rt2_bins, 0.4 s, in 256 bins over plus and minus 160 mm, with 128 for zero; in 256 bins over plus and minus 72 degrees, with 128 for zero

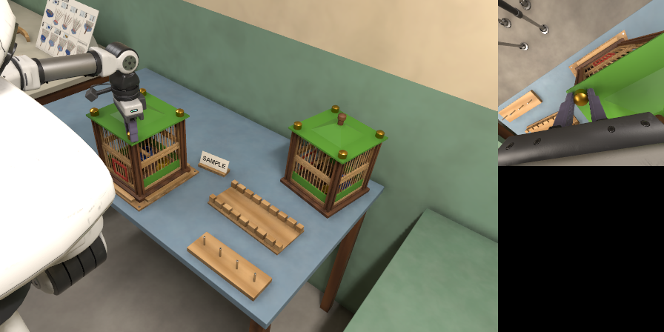R 625 354 250, 0 0 -100, 34 94 0, 25. Base. Camera 100 -441 889, 63 46 -63, 63 -77 7

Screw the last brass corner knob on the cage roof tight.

0 128 129 129 128 128 128 222 128 128 128
